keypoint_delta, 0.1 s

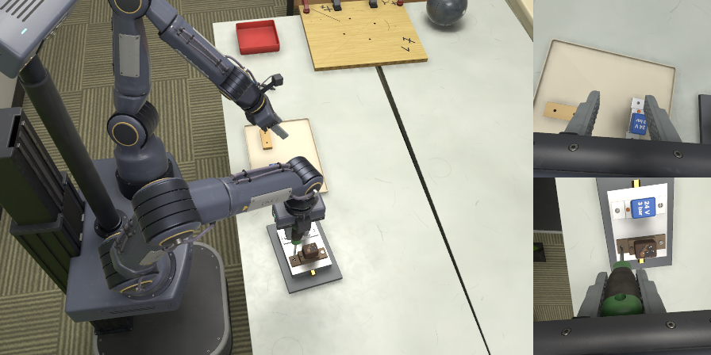R 68 1026 568, 0 100 0, 97 0 26, 32. L 36 1050 921, 54 84 8, 26 -8 -96, 51. Base. Camera 1220, 0 82 58, 100 0 0

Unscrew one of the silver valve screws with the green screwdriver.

R500503499534499499465499501 L500500500 B500500500
